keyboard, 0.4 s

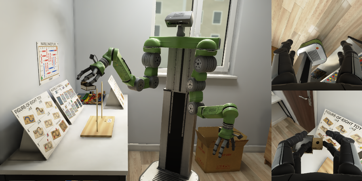R -282 204 1093, -58 58 -57, -70 -1 71, 50, tips 18 -33 146, 18 33 147, -18 23 149, -18 -22 149. L 557 601 1096, 0 100 0, -81 0 -59, 126, tips 18 74 147, 18 -74 147, -18 -74 147, -18 74 147. Base. Camera 1350, 1 22 98, 100 -4 0

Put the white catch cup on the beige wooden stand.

R> a2 w2 L> a1 r1 w1 B 8 12 2.0
